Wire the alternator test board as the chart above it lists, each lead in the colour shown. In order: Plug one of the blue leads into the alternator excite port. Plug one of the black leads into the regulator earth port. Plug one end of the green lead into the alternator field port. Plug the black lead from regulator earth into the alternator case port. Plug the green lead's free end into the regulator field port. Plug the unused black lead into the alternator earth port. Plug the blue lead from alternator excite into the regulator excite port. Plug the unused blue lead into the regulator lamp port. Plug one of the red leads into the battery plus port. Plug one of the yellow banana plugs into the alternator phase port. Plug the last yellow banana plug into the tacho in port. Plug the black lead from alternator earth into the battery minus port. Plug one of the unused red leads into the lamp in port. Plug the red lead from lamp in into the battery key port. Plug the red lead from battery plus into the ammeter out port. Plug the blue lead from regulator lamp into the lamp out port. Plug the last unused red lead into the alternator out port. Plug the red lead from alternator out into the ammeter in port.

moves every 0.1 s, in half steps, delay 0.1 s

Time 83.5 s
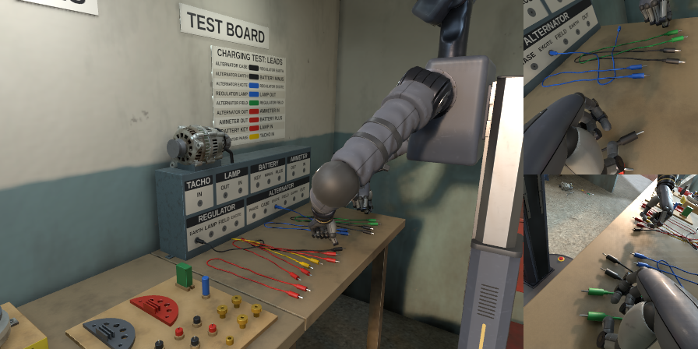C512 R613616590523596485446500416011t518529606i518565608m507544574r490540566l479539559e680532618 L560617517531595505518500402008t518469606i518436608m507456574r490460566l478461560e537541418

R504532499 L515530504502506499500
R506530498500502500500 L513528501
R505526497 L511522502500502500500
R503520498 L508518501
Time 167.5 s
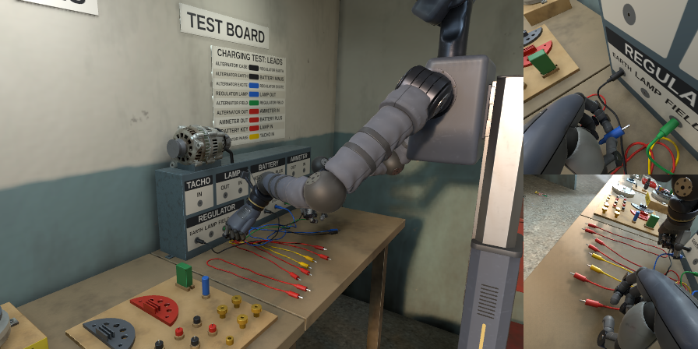C512 R548606530523595478432500427009t518530607i518564608m506544574r490540566l478539559e627560583 L476610515490589545572475565001t519464606i519443608m507454562r490456556l478458551e535550438

R479538463498482501500 L455518512502468499500t502484491i503514491
R488532476500490500500 L468514513503480500500t502481489i504517489
R495522486500496500500 L481510511503490500500
R498512494 L490506507t502485492i503513492r500500499l500500499
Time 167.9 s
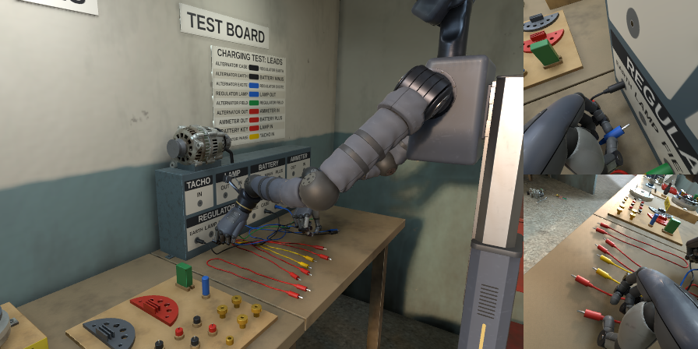C512 R545613524526595480439500421009t518530607i518564608m506544574r490540566l478539559e621559577 L468613517483588545560473576000t519464606i518443608m507454562r490456556l478458551e534552448

R500506497 Lt501488493i502511493
L500498500498500501500l501500500
L500498500
L500500500
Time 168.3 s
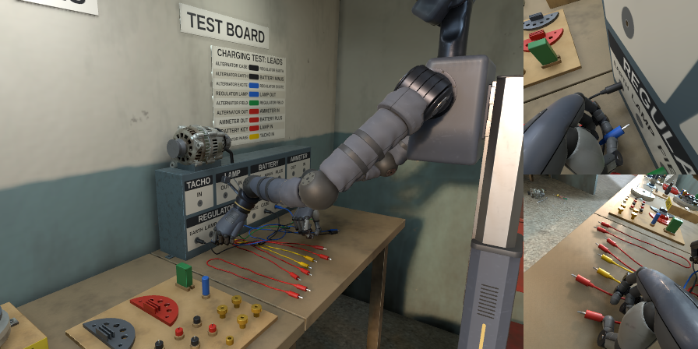C512 R545614524525595480439499421009t518530607i518564608m506544574r490540566l478539559e621560576 L467613518482588544560474576001t519464606i518443608m507454562r490457555l478458550e534552449

hold
hold
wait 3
R502510499500490500500 L497498502500502500500
R504522495500480500500 L493496505
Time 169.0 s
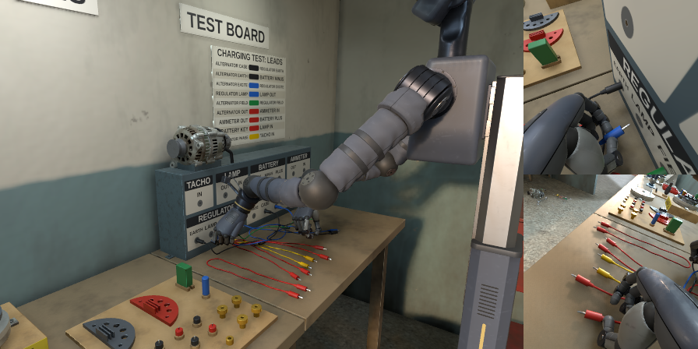C512 R546614524526595480441499419009t518530607i518564608m506544574r490540566l478539559e620559576 L467613518483588544560474576001t519464606i518443608m507454562r490457555l478458550e534552449

R505530494502478499500 L492498506499502498500
R507532493502480499500e476490487 L492498506499502498500
R507530493500484500500e480490492 L493498507
R508526497500490500500e488492496 L493498507
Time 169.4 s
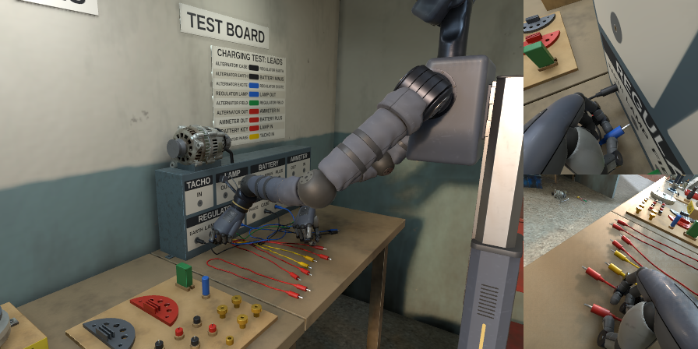C512 R547621523529595485453500412009t518530607i518564608m506544574r490540566l478539559e615558573 L465613519484588544561474575001t519464606i518443608m507454562r490457555l478458550e533551451

R506520498e494494499 L493498505501500502500
R503514498t500504500i500496500e498496501 L492494503502500503500
Rt500505500i501495500e498498501 L491490501503498505500
Ri501495500 L488488501505498507500
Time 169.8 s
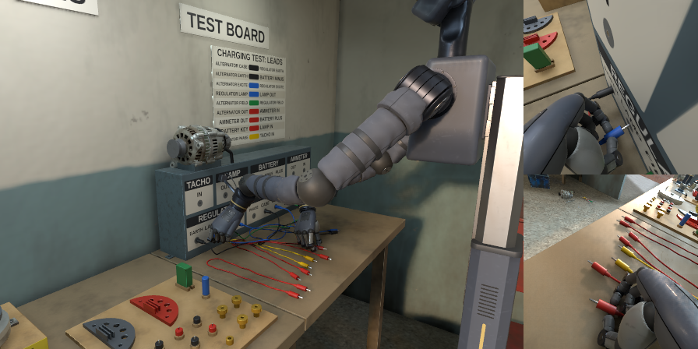C512 R548624522529594485455500411004t518533607i518561608m506544574r490540566l478539559e614557573 L464612520482588545561474575001t519464606i518443608m507454562r490457555l478458550e533551451

Ri501495500 L487490506505498507500t502487492i503513492r500500501
Rt500502498i500495498 L486492512505498507500t503484491i504515490
Rt501512492i502486491m500500498r500501498l501501498 L484492516t503482489i504518488
R501502502t503522485i505480484m500500497r500500497 L481492515502500503500t504479486i505520485
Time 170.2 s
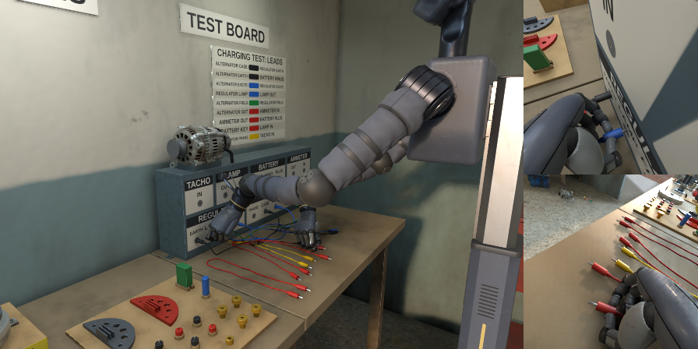C512 R548624522529595486455500411001t518535606i520557607m506544573r490540565l478539559e614557573 L462611521479586547561474575001t517464606i518442608m507454562r490457556l478458551e533551452

Rt503517490i502484489m500500497l501501497 L481490515t505477484i506522483
Rt503515492i500487493m500500497r500500497 L484494516t506475482i506524480
R498494501t502511494i501489495m500500497r500500497l501500498
R498486501m500500497r500500497l500500498 L489492515
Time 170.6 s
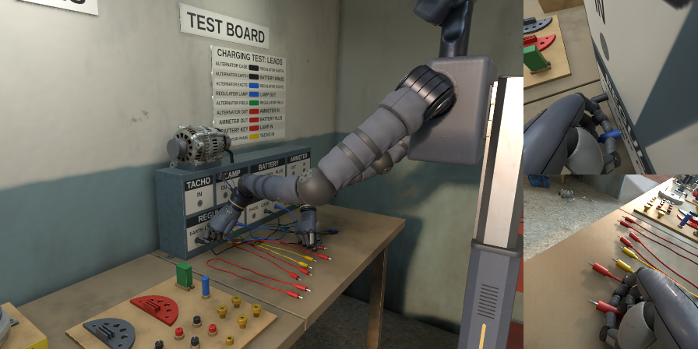C512 R548623522529595485455500411000t518536606i518557607m506544569r490540562l479540556e614557573 L460611522478585547561474575000t517464606i518442608m507454562r490457556l478458551e533551454

R500480503m500500497r500500497l500500498
R500476500 L494492509
R498474501t502512494m500500497r500501497l500501498
R500474503
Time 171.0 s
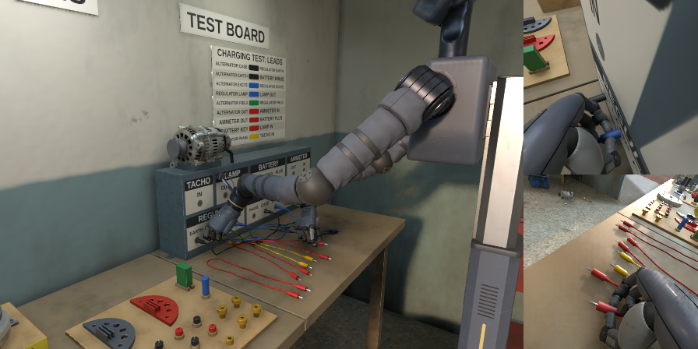C512 R548619522529595486455500411000t518535606i519557607m506544566r490540559l478540553e615556575 L460611522478585547561474575000t517464606i518442608m507454562r490457556l478458551e533551454

R500484503m500500497l500501498
hold
R500500500m500501499r500501499l500501499
hold
Lt505480487i505520486
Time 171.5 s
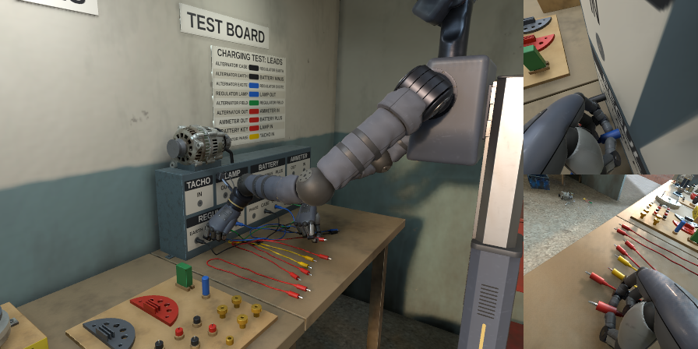C512 R548616522529595486455500411000t518535606i519557607m506545563r490542556l478542551e615556576 L460611522478585547561474575000t517464606i518442608m507454562r490457556l478458551e533551454

R500500503500502500500r500502499 L497492507t502493496i502508496
R498496504502506499500 L501492502t500501500i500499500
R499492506502512499500 L503494500t500502500i500498500
R499488508503518498500 L503496500t499504500i499497499
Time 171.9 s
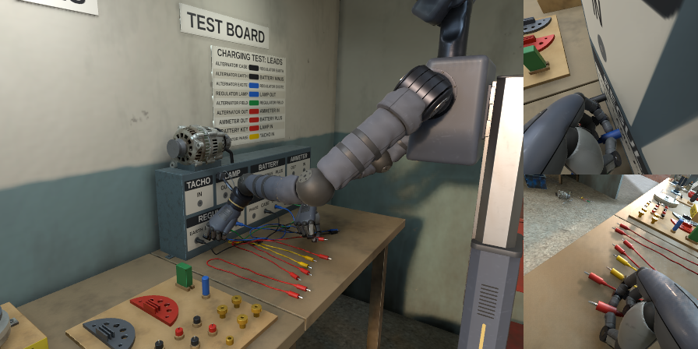C512 R548616523529594485451501413001t518535606i519557607m506545563r490543556l478542551e616556578 L460610522477585548561474575002t517465606i518440609m507454562r490457556l478458551e533551453

R501484512505526497500 L506498498t500505500i500496499
R499480513505532497500 L505494497i499496499m500501505r500502503l501502502
R498478518505540494500 L505492494m500501506r500501503l501503504
R497474524507546493500 L509488491i500499500m500500506r500502506l500501504
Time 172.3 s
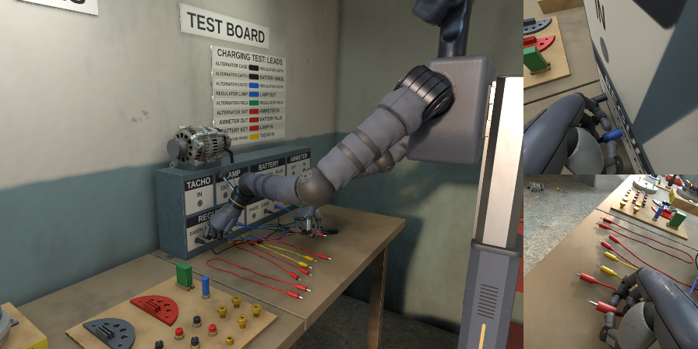C512 R547612526528594482432506427001t518535606i519557607m506545563r490543556l478542551e621557582 L461609521478585548561474575008t517469606i518436608m507456566r490458558l479460553e533551452

R499472527508550490500 L511486488500504500500t500501501m499500506r500501504l500501503
R499470530506550488500 L515482487500510500500m499501505r500500502
R500470534505552489500 L521480485500518500500m500501504r500500502l500500502e495486455
R499470537504552488500 L527478483497528500500m500500502r500500502l500500502
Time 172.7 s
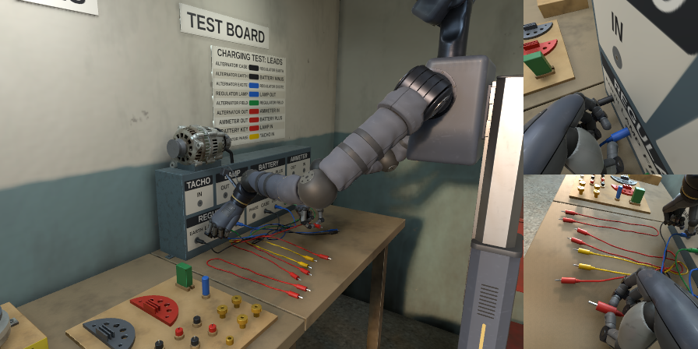C512 R547605532527593476411515457001t517535606i519557607m506545563r490543556l478542551e627557588 L465606519481585549566475570009t517470606i518436608m506456573r490459562l478460556e533549445

R500472539502552486500 L533480482496538501500r500500502
R499472540501552487500e517496517 L539480483496548501500m500500501r500500502l501500502
R498476543501552487500 L542482483497556502500
R498476543499552488500 L541484486497562502500
